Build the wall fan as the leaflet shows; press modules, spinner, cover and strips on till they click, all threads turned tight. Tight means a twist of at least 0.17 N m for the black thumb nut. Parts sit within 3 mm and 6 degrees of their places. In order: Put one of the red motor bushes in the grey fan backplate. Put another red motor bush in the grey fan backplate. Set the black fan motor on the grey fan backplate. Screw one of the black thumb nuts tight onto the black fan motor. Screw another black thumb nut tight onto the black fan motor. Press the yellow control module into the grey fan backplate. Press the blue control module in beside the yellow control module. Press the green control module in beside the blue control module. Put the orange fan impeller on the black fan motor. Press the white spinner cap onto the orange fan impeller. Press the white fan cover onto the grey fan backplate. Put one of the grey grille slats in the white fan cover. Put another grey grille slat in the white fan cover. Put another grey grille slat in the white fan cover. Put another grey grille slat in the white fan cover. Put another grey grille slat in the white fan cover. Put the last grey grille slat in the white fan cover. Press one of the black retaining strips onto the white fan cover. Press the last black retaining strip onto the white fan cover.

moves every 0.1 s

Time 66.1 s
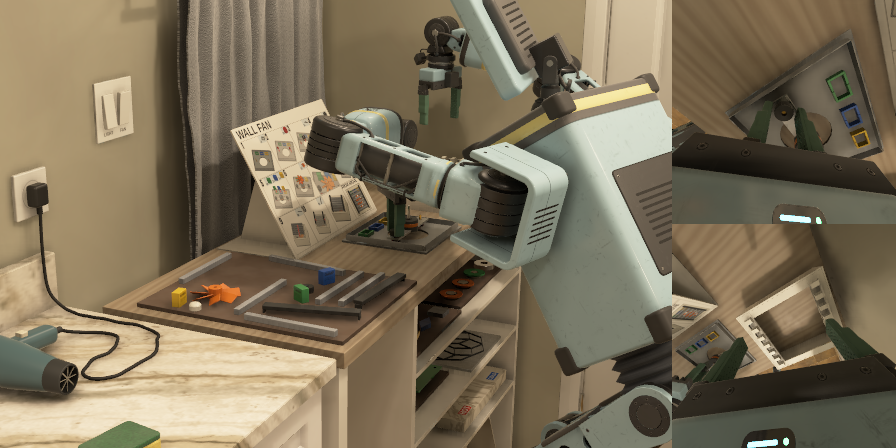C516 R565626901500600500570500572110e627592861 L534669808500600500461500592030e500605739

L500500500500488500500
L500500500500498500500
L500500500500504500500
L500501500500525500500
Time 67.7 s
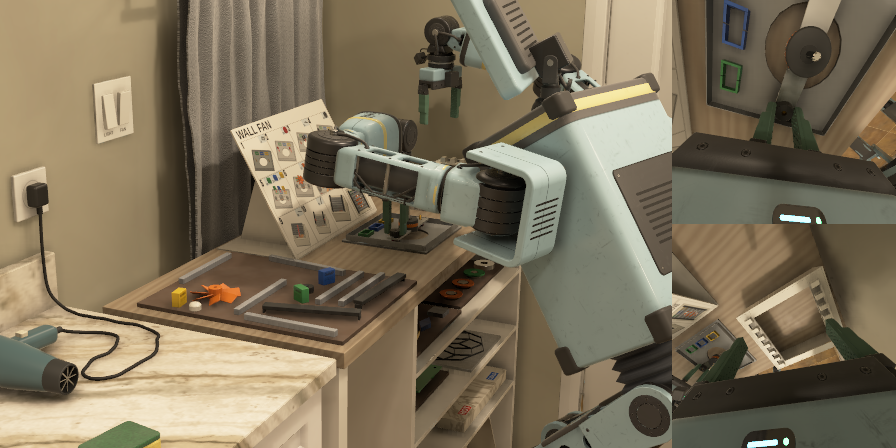C516 R565626901500600500570500572110e627592861 L533669808500600500589500454024e498612739

L501501500500559500500
L501501500500559500500
L501501500501559500500e500504501
L501501500501559499500
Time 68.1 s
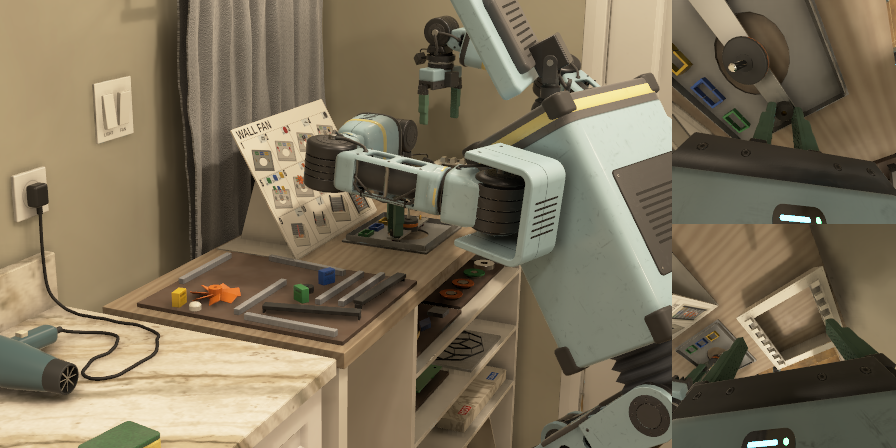C516 R565626901500600500570500572110e627592861 L533669808500600500520500402024e498614739

L501501500501559499500e500504501
L500501500501559500500
L500501500501559500500e500502500
L500501500501558499500
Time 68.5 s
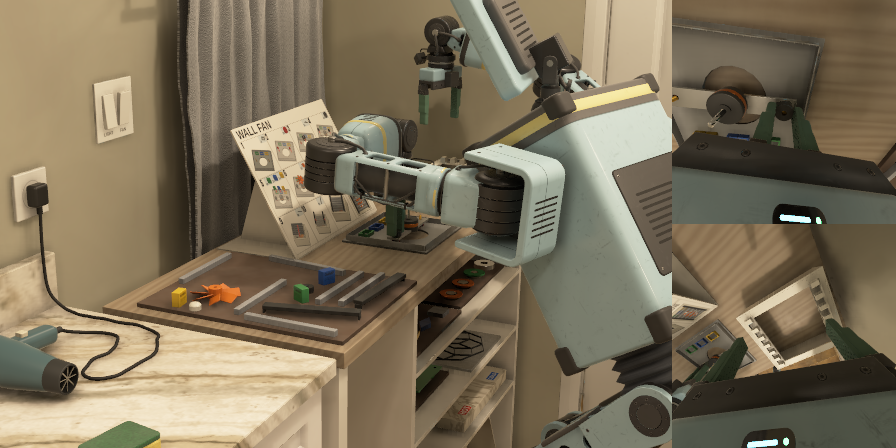C516 R565626901500600500570500572110e627592861 L533669808500600500437499422024e498615739

L500501500501559499500
L500501500501559499500e499503499
L500501500501555499500
L500501500501534499500
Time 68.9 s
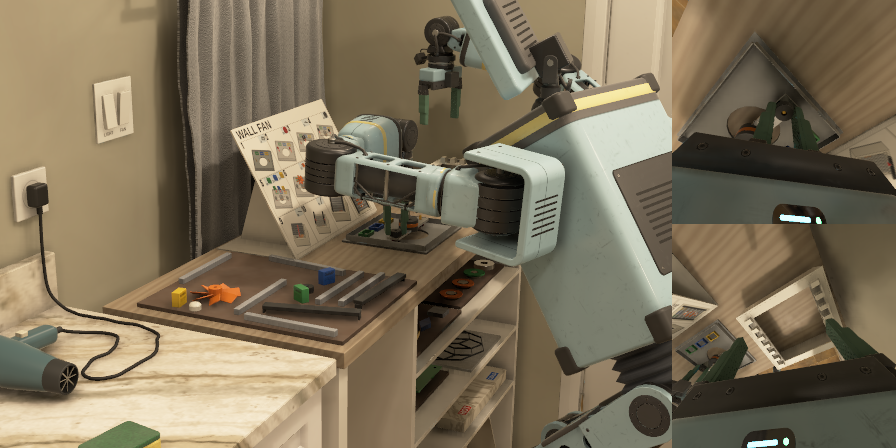C516 R565626901500600500570500572110e627592861 L533669808499600500400499497024e498616739

hold
L500501500500502500500
hold
L500501500500500500510
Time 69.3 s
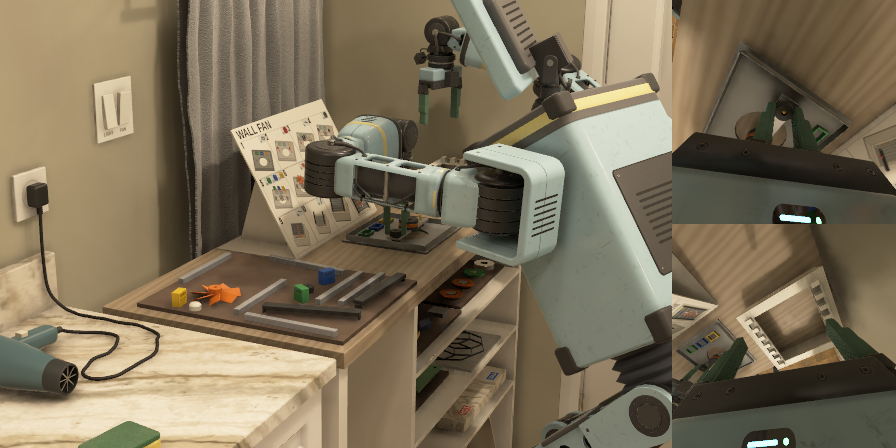C516 R565626901500600500570500572110e627592861 L533669808500600500400500509024e498617739

L500501500500499500508
hold
hold
L500499500500496500500
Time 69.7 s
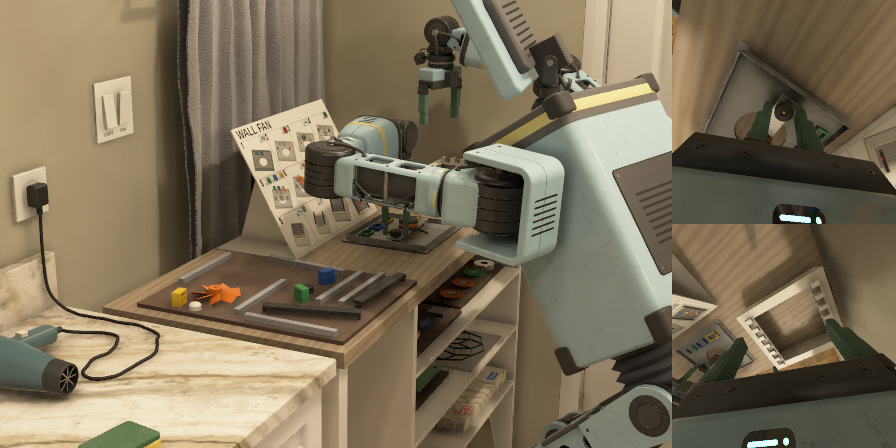C516 R565626901500600500570500572110e627592861 L533669808500600500400500508032e498617739

L500499500500476500500
L500499500499454500500e500495499
L500499500499443500500
L500499500500442500500
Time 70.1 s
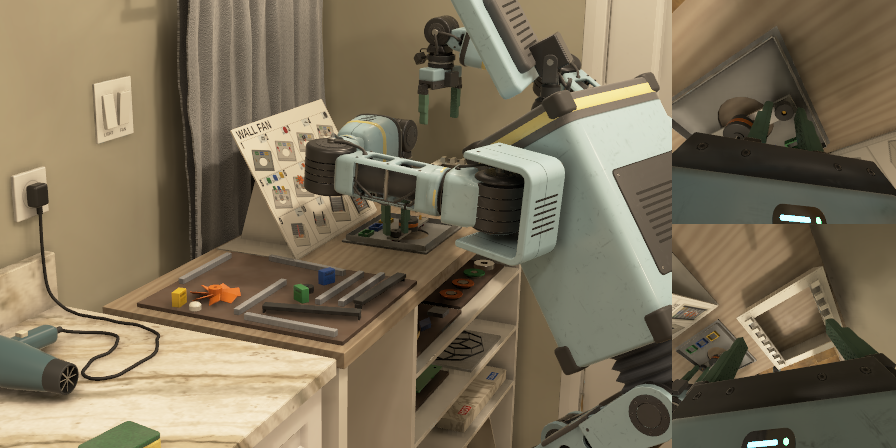C516 R565626901500600500570500572110e627591861 L533668808500600500412500452032e498616739

L500501500500442500500e499497498
L500500500500441500500
L500500500499441500500
L500500500499442500500e501496501
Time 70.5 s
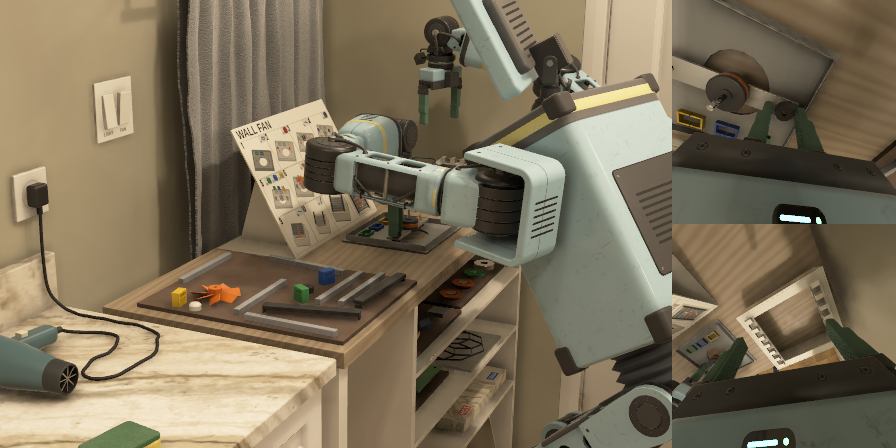C516 R565626901500600500570500572110e627592861 L533669808500600500481500402032e498615739

L500500500500442500500
L500499500500441500500e500494499
L500500500499441500500
L500500500499441500500
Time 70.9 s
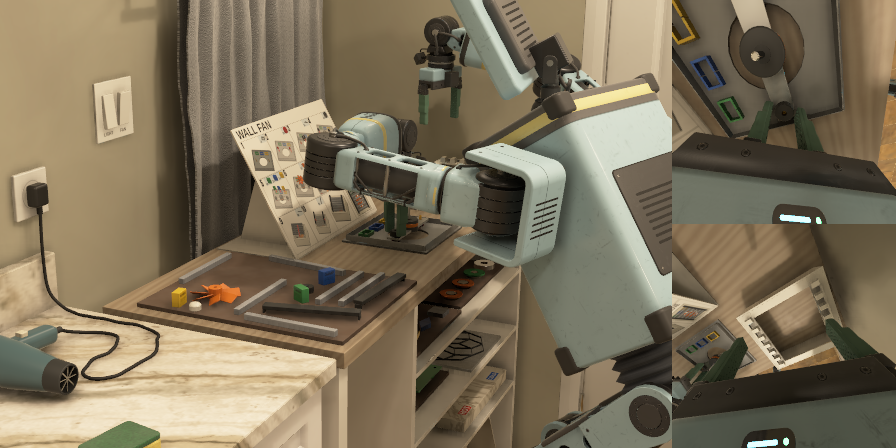C516 R565626901500600500570500572110e627592861 L533669808500600500564500423032e498613739

L500500500500442500500e500496499
L500500500500442500500
L500500500499441500500e501493500
L500501500499441500500
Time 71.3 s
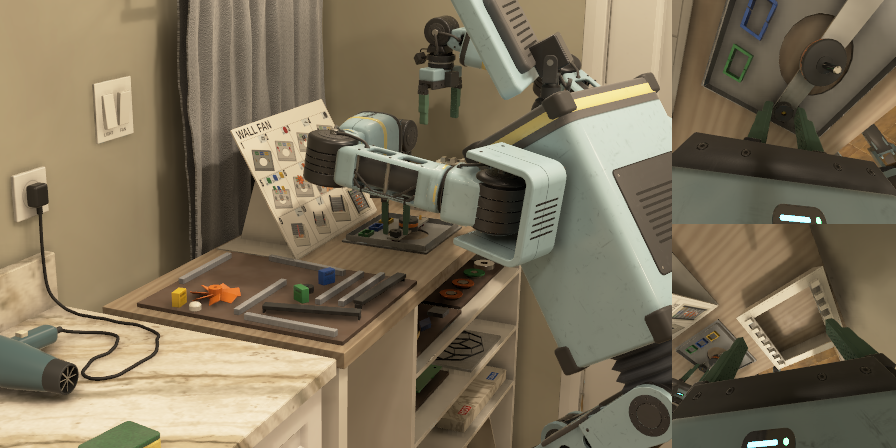C516 R565626901500600500570500572110e627592861 L533669808500600500600500500032e498611739

L500499500500442500500
L500500500500442500500e500494499
L500500500500441500500
L500500500500441500500e501493499
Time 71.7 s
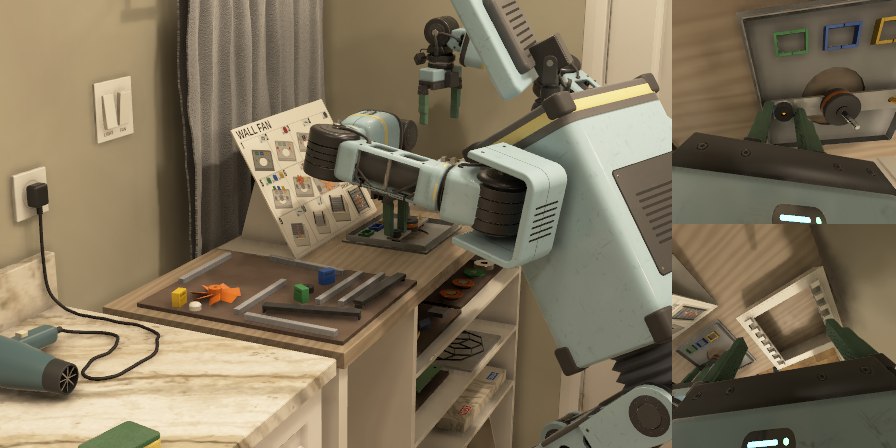C516 R565626901500600500570500572110e627592861 L533669808500600500564500577032e499609739

L500500500500441500500
L500500500499442500500
L500500500499442499500e501493499
L500500500500445500468
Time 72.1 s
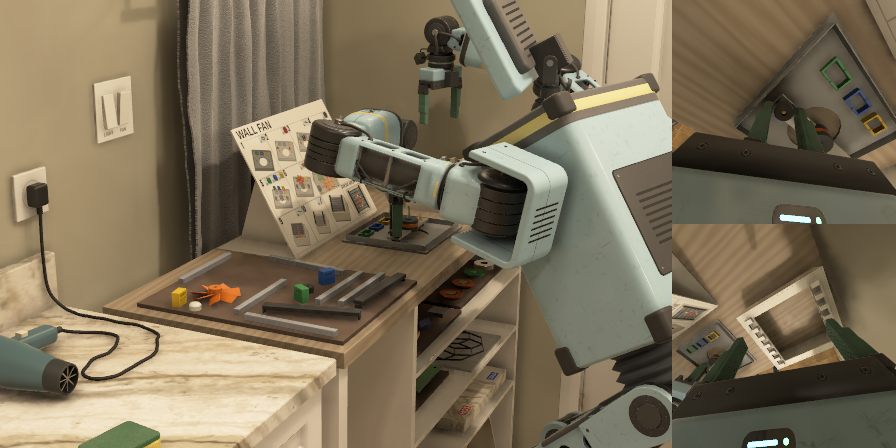C516 R565626901500600500570500572110e627592861 L533669808500600500481500598032e499606739

L500499500500466500500
L500500500500488500500
hold
hold
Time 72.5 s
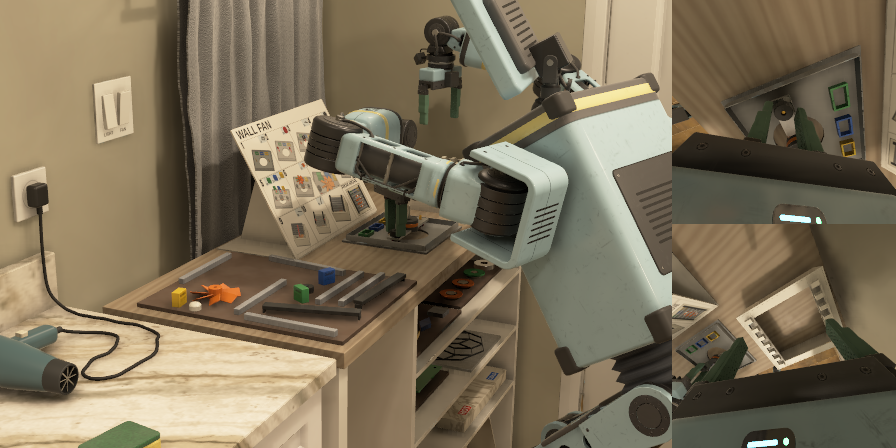C516 R565626901500600500570500572110e627592861 L533669808500600500452500588032e500605739

hold
hold
hold
L500500500500504500500
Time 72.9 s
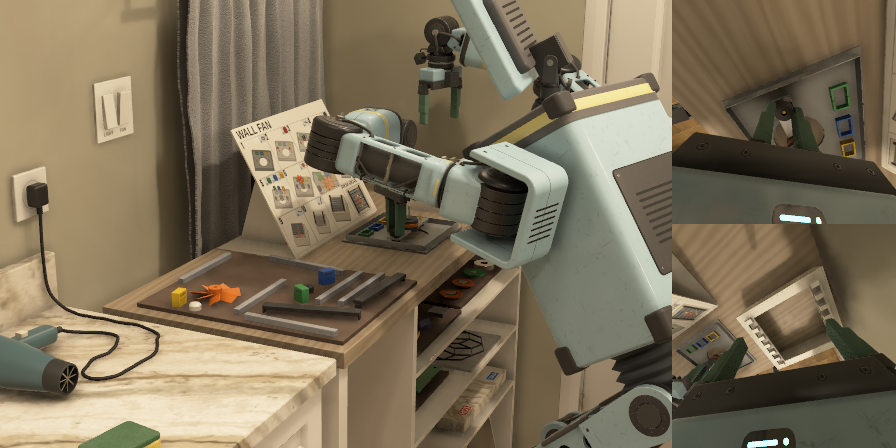C516 R565626901500600500570500572110e627592861 L533669808500600500453500588024e500605739

L500500500500523500500
L500501500501542500500e499504500
L500501500501552500500
L500501500501554500500
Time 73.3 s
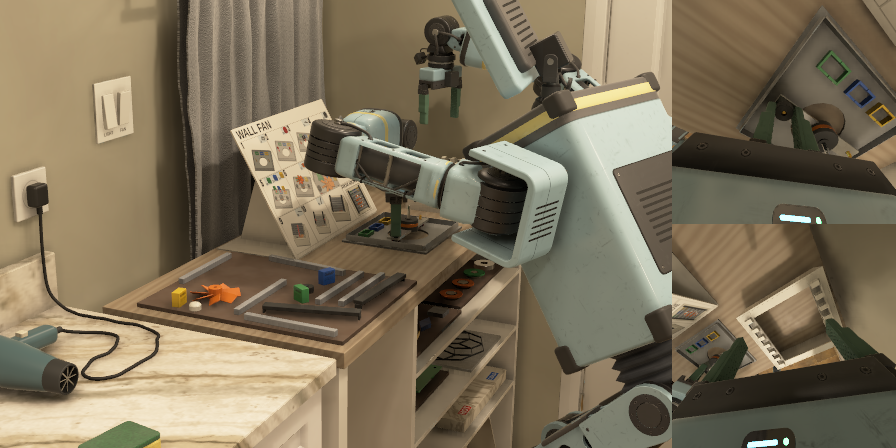C516 R565626901500600500570500572110e627591861 L533669808500600500514500599024e499607739

L500501500501554500500e498506499
L500501500501554500500
L500501500501554500500e498504498
L500501500501554499500
